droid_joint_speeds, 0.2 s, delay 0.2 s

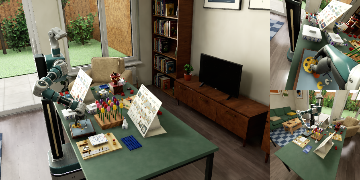R joints 98 127 -130 102 116 -80 -100, 89 -429 817, -27 13 -95, 32 95 4, 8, tips 16 30 124, 16 61 126, 7 44 66, -10 42 59, -22 41 54. Torso joints 705. Base. Camera -90 -2203 1787, 34 86 -38, 92 -38 -4

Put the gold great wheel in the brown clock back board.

[0.00, 0.00, 0.00, 0.00, 0.00, 0.00, 0.00, 0.84, 0.000, -0.006, 0.000, 0.000, 0.017, 0.000, 0.000, -0.005, 0.014, 0.001, -0.004, 0.019, -0.003, 0.002, 0.009, 0.000, 0.000, 0.000, 0.00]
